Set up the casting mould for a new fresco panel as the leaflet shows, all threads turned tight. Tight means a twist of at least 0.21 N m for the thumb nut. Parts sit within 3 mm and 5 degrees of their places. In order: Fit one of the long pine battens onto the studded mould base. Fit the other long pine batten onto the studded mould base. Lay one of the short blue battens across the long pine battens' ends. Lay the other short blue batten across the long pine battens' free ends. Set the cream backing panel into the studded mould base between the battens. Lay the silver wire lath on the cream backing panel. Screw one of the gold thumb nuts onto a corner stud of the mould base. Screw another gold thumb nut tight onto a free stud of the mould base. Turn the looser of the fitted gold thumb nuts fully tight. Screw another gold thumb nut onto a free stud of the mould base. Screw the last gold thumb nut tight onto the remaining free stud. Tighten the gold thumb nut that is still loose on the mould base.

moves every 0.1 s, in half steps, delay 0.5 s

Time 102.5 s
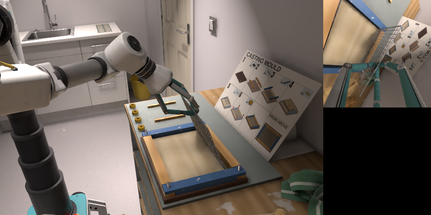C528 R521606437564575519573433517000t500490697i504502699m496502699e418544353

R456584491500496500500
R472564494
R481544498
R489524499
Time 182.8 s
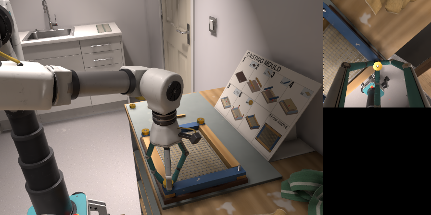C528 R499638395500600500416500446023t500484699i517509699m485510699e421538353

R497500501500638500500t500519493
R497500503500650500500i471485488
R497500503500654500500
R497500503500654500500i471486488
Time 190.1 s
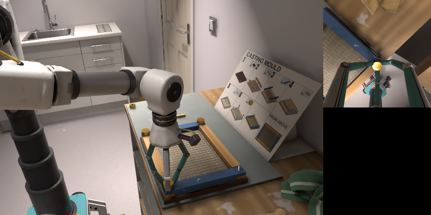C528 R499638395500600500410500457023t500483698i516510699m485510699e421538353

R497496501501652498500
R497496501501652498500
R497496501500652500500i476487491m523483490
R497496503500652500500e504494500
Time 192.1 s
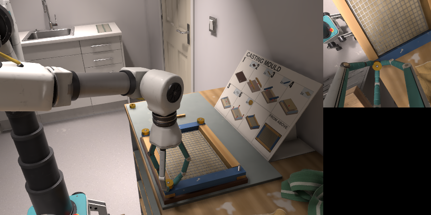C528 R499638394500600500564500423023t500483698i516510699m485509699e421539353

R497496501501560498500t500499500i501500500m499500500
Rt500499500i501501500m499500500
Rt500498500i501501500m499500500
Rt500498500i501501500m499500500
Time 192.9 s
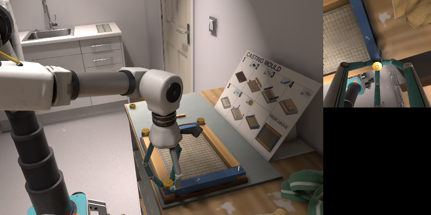C528 R499638395500600500446500416027t500481699i518511699m483511700e421538353

R497496501500402500500t500498501m498501500
R497498501500366500500i501500500
R497498501500352500500
R497496501500350500500t500499500i501500500
R499496502498348499500
R497496501498348499500
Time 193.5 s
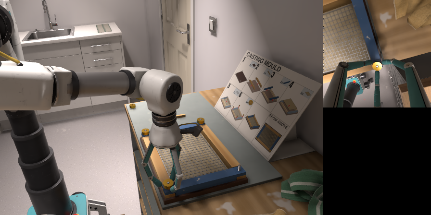C528 R499638395500600500452500412033t500477699i520512699m480512699e421538353

R497496501500348500500e504498502
R497496501500348500500
R499496502500348500500
R498498504500348500500
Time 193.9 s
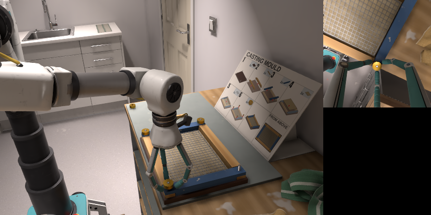C528 R499638394500600500532500405036t500475700i521512699m478513700e421539353

R497498503500348500500
R497498501500348500500e504494500
R497498501500346500500
R497496501500346500500
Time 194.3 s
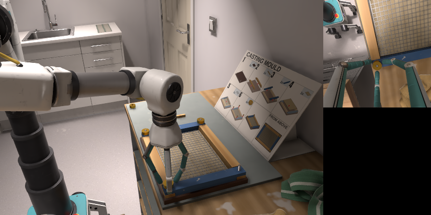C528 R499638394500600500594500466037t500475700i521512699m478513700e421539353

R497496503498348499500
R496498500498348499500
R497498501498348499500
R497496501500348500500
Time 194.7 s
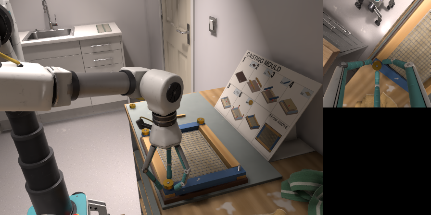C528 R499638395500600500585500552037t500475700i521512699m478513700e421539353

R499496502500348500500
R497496503500348500500
R497496503500348500500e504498502
R497496503498348499500
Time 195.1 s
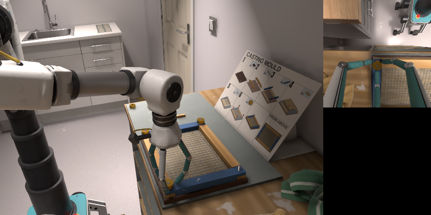C528 R499638394500600500512500599037t500475700i521512699m478513700e421538353

R497498501498348499500
R497498501500348500500
R497498501500356500500t500503500i498499500m502498500
R499496502500394500500t500505500i497498500m504497500
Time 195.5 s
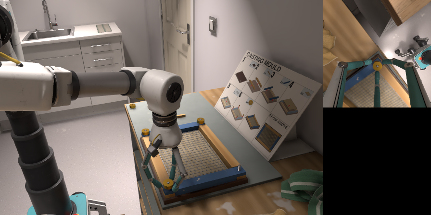C528 R499638394500600500430500571037t500475700i521512699m478513700e421539353

R497498501500440500500t500505500i497498500m504497500
R497496501t500505500i497498500m505498500
R497496501500494500500i497498500m504498500
Rt500501499i500500501m502499499
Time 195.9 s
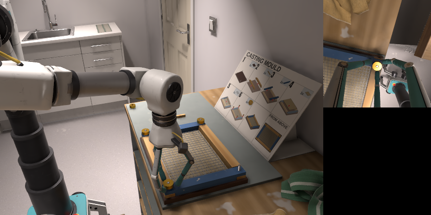C528 R499638394500600500401500490037t500475700i521512699m478513700e421538353

Rt500509497i491495497m511494496
Rt500516494i482490493m520489492
R497498501500508500500t500519493i479488491m524487490
R497496501500550500500t500512496i487493495m516491494e503492499
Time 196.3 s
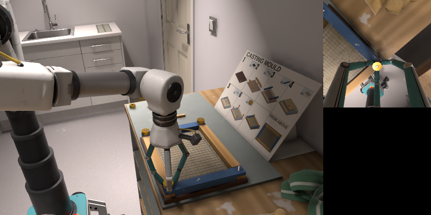C528 R499638394500600500416500445028t500480700i518510699m482510700e421539353

R497496503500598500500t500513496i486492495m518490493
R497496503498634499500t500512497i486493495
R497496503498648499500i484494494m517488493
R497496501500652500500m516487493
R497496501501652498500
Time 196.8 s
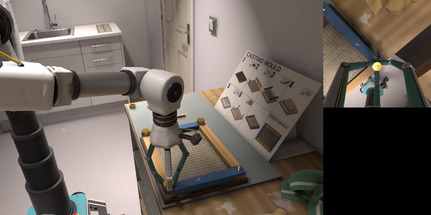C528 R499638394500600500416500445023t500482698i515509698m484509699e421539353

R497496501501652498500i484495495m514487494
R497496503500652500500
R497496503500652500500e504498502
R498496504500652500500t500511496i485496495m514488494
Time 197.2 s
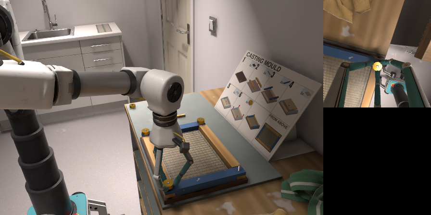C528 R499638394500600499400500508023t500483699i516508699m485510699e421538354

R498496504500652500500
R498496504500652500500
R499496502500654500500t500514496i482494494m517486493
R499496502500654500500t500517495i478492492m521484491
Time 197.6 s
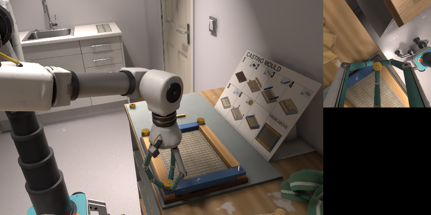C528 R499638394500600500444500583023t500483699i516508699m484510699e421539353

R499496502498652499500t500519493i475491490m524482489e503494499
R499496502498652499500i476492491
R499496502498652499500t500518494m523483490
R500496500501652498500
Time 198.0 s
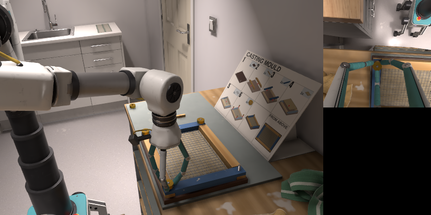C528 R499638394500600500530500595023t500482699i516508699m484509699e421538353

R500496500501652498500
R500496500501654498500
R498496499500654500500
R498496499500654500500
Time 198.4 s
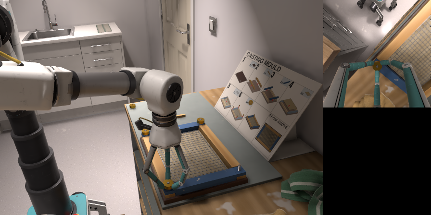C528 R499638395500600499593501536022t500483698i515508698m484509699e421538354

R498496499500652500500
R498496499500652500500e502498501
R498496499500652500500t500515496i481495494m519485492
R496496500498644499500t500509498i489498497m512490495
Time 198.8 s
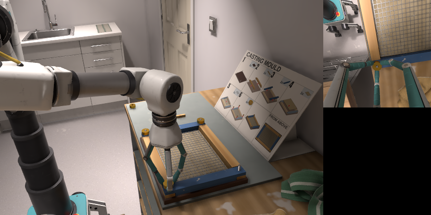C528 R499638395500600500586500449022t500482698i515508698m484509699e421539353

R496496500498606499500t500503499i496499499m504497499
R495496502500560500500t500500499i501500500m500501500
Rt500499500i501500500
Rt500499500i501501500m499501500
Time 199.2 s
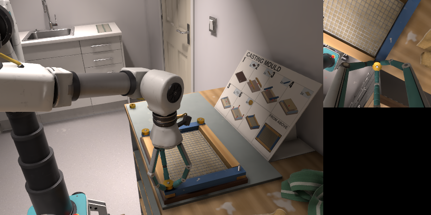C528 R499638395500600500514500401022t500483698i515508698m484509699e421539353

R497498501t500498500i501502500m498501500
Rt500497500i502502500m497501500
hold
R497496503t500498500i502502500m498501500
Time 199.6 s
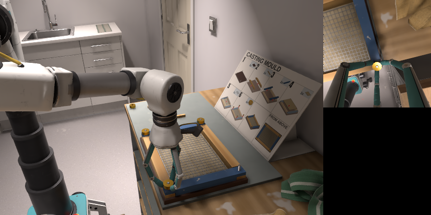C528 R499638394500600500448500414025t500481699i516508699m483509700e421539353

R497486505498498499500t500496500i504503500m497502500
R495476511498492499500
R489464534500472500500t500496501i504502501m497502500
R479460565500446500500
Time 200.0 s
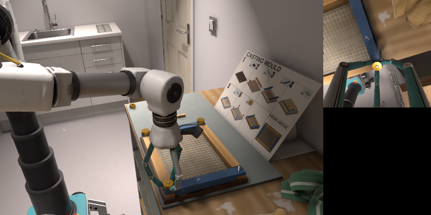C528 R499638394500600500446500416029t500479699i518510699m481511700e421539353

R467464606500414500500m499501500e525496513
R459470637500388500500e537496521
R452478656500370500500e553496533
R450484662500362500500
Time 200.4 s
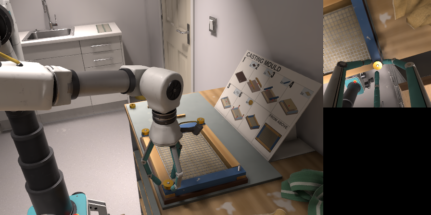C528 R499636395500600499448500414040t500473699i523513699m477513700e421539353

R449492664500362500500
R450496662499362502500
R451498665501362503500
R451498665501362503500e583506582
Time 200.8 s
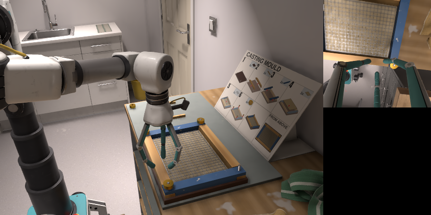C528 R494631413500600500497500400043t500472700i524514700m476514700e424538355

R449500664502362501500e583504593
R450500662502360501500e583500606
R450500662500360500500e579504615
R450500662500360500500e574504626
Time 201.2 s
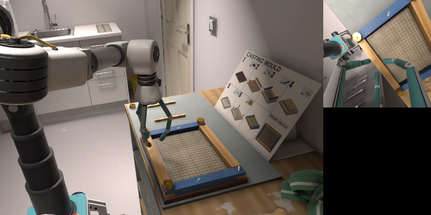C528 R486630441501600499571499430043t500472700i524514700m476514700e436539364

R450498662502362501500e565502631
R449500664502362501500e557498639
R452498663502362501500
R450500662500362500500
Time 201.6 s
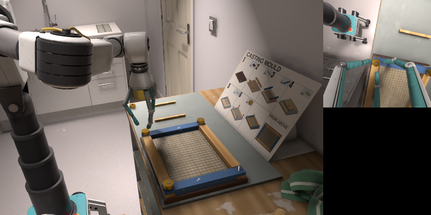C528 R478630469500600500600500505043t500472700i524514700m476514700e452540381

R452506656500368500500
R455516647502374501500
R458530630502388501500e504512625
R464540611503404499500
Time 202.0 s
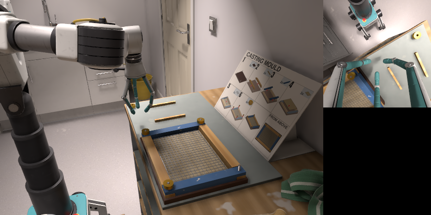C528 R470630497500600500564500577043t500472700i524514700m476514700e464540405

R472538584503428499500
R480530557503450499500
R490516531503472499500
R494506513
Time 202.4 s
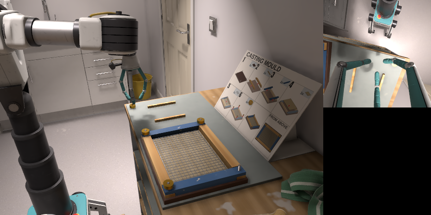C528 R463632523500600499491501600043t500472700i524514700m476514700e470541432

hold
R498498499500500500500
hold
hold
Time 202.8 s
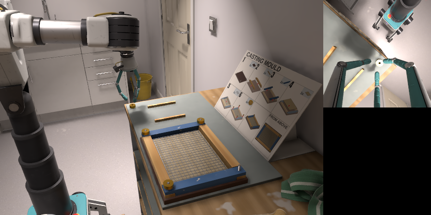C528 R459639537500600500452500587043t500472700i524514700m476514700e469544449

hold
hold
R496508505
R495518506
R492536507
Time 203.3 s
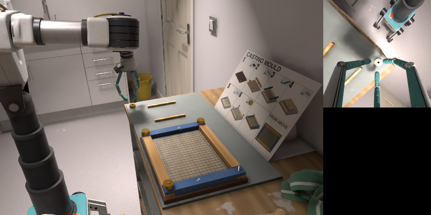C528 R459639538500600500449500586043t500472700i524514700m476514700e469544450

R492546507t500504500i497498500m503499500
R493544506t500506500i495497500m505497500
R496534505t500506500i495497500
R497520501t500506500i495497500m505497500
Rt500506500i495497500m505497500
Rt500506500i495497500m505497500
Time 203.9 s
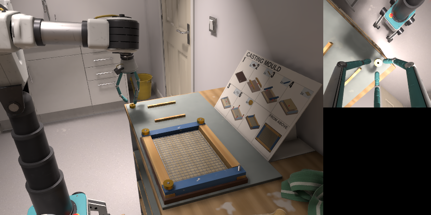C528 R458642539500600500449500586043t500472700i524514700m476514700e469546451

Rt500502499i498499499m502499499
Rt500506498i491495497m508495497
Rt500511496i485491494m515491494
Rt500514495i481489493m519489493
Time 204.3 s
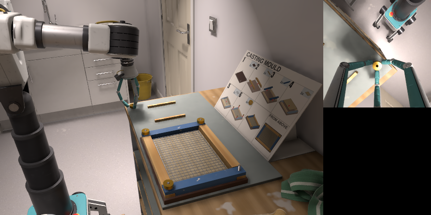C528 R458649539500600500449500586030t500479700i519511700m481511700e468550452

Rt500514495m518490493
Ri482489493
R497496501
R497484501
R501466498
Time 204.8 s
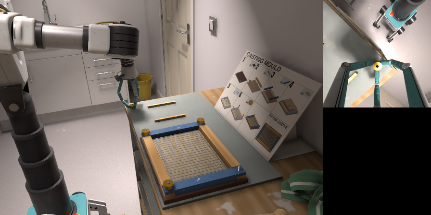C528 R458649539500600500449500586024t500483699i516509700m483509699e468551452

R512440483500496500500e510456474
R528422462498490499500e513444453
R550422428498480499500e513440418
R569438402500472500500e509452394
R586462379500468500500
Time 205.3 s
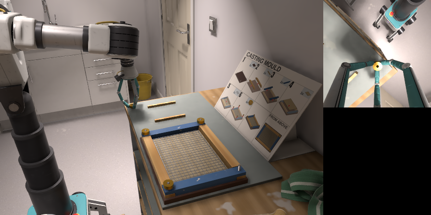C528 R458649539500600500449500586023t500484699i516510700m484509699e468550452

R596482368500464500500t500512496m518491493
R600492363498464499500
R600496363498462499500e480486381
R599496365498462499500e476484390
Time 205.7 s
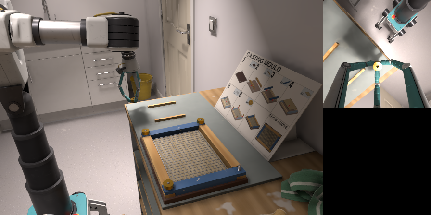C528 R462638534500600500445500583023t500484699i516510700m484509699e470542445

R599496365498462499500e472488399
R599496365498462499500e471490410
R600494363498464499500e469492418
R598498362498464499500e470496427
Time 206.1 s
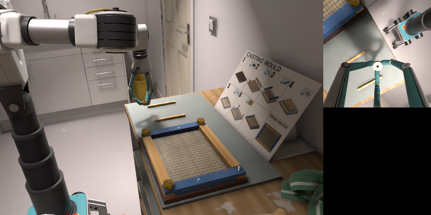C528 R478633512500600501429500570023t500483699i516509700m484509699e469538423

R600494363498462499500e469498433
R600494363498462499500e475500449
R600496363498462499500i481490492m517491494e479502460
R600494363500462500500e485504471
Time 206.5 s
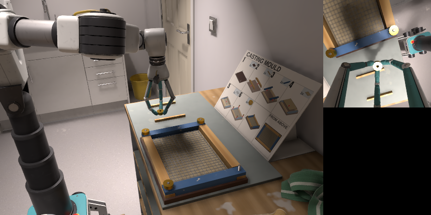C528 R496633488500600500415500553023t500483699i516509700m484509699e465535405

R599496365500462500500e489504482
R600494363499462497500e495510491
R599494365499462497500e502510505
R596494368499464497500e512512521
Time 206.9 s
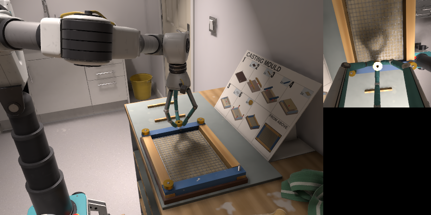C528 R513633464500600500406500533023t500483699i516509700m484509699e460535393

R590494376499466497500
R569494402499472497500
R548496429498480499500
R524494463498488499500
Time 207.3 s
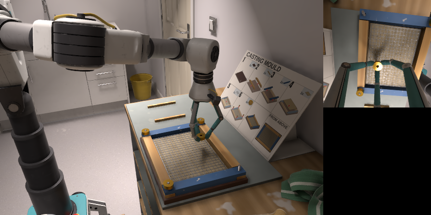C528 R530632440499600500401499512023t500484699i516509699m484509699e457535389

hold
R498496499
hold
hold
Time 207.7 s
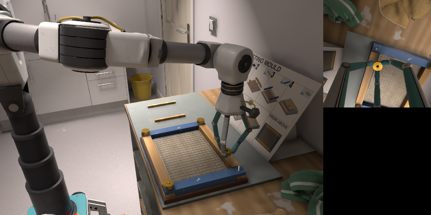C528 R546632418500600501400500492023t500484699i516509699m484509699e459537393

R505498494498492499500
R513498486498486499500
R514502484498486499500
R510504487500488500500
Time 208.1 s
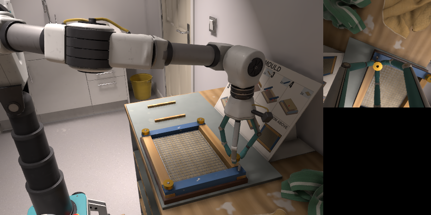C528 R550632413499600500401499487023t500484699i516509699m484509699e461538396

R503506495
R499506497
R496508500
R495512502
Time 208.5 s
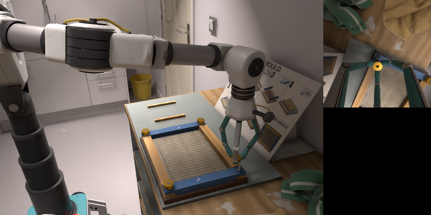C528 R551632412500600500401500483023t500484699i516509699m484509699e461539397

R495516502
R495520502
R497514503t501511497i480490492m518492494
hold
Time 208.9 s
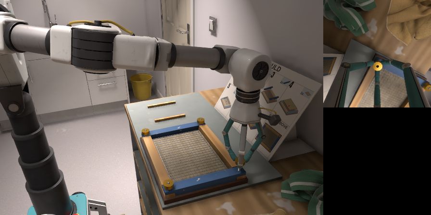C528 R553634410500600500403499478023t500484699i516509699m484509699e462540400

hold
hold
R497500503501550498500t501517495i472485488m525487490
R497498503501600498500t501519493i470483486m527486488e505500509
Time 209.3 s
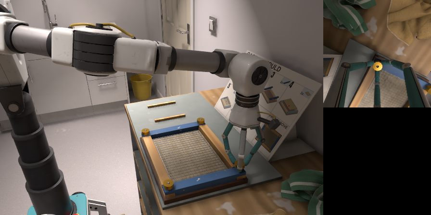C528 R553637410499600500403499478023t500484699i516510699m484510699e463542401

R496498500501640498500i469484486m527485488
R495498502500650500500
R495498502500652500500i469485487m526484489e509498515
R495498502500652500500t501519494
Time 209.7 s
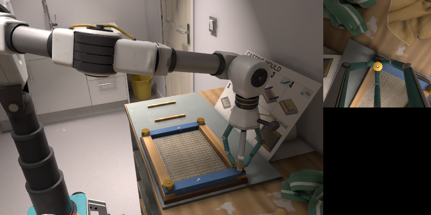C528 R553638410500600500402500478023t500484699i516510699m484510699e463543401

R497498503500652500500m526485489
R496498505500652500500
R496498505500652500500e504502515
R496498505501652498500
